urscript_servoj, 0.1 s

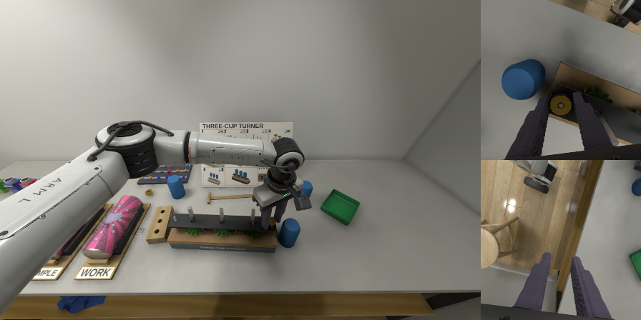R joints 131 84 -94 129 -61 116 -55, 269 -350 329, 0 0 -100, 96 28 0, 30. L joints 89 5 -98 82 -90 83 -66, 448 -35 111, 0 1 -100, -61 79 0, 37. Torso joints 392. Base. Head 10 38. Camera 155 14 574, 78 13 -61, 17 -99 0
servoj([2.2890, 1.4667, -1.6333, 2.2501, -1.0678, 2.0174, -0.9577]) # right
rq_move(195) # right
servoj([1.5590, 0.0857, -1.7065, 1.4259, -1.5642, 1.4399, -1.1476]) # left
rq_move(182) # left
set_torso([0.392])
set_base([0.000, 0.000, 0.0000])
set_head([0.1667, 0.6618])

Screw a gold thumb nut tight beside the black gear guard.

servoj([2.2935, 1.4622, -1.6299, 2.2437, -1.0617, 2.0231, -0.9565]) # right
servoj([1.5801, 0.0910, -1.7241, 1.4345, -1.5407, 1.4189, -0.6852]) # left
set_torso([0.390])
set_base([0.000, 0.000, 0.0002])
set_head([0.1641, 0.6624])
